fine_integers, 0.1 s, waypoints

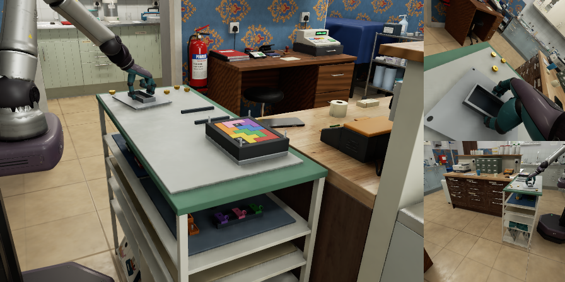R 443 359 895, 0 0 -100, 95 32 0, 48, tips 15 16 124, 24 79 125, 6 79 125, -10 41 57, -21 41 52. Base. Camera 236 -1030 1294, 32 86 -40, 94 -34 2
44329,35890,89484,18280,25506,32,4824,1503,1599,12433,2374,7917,12549,615,7929,12548,-960,4068,5744,-2141,4071,5191,0,0,0

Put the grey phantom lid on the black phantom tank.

44335,35936,92589,18202,25601,49,3304,1610,3725,12031,2284,6711,12349,610,6826,12248,-974,4006,5794,-2109,4089,5165,-18,48,1
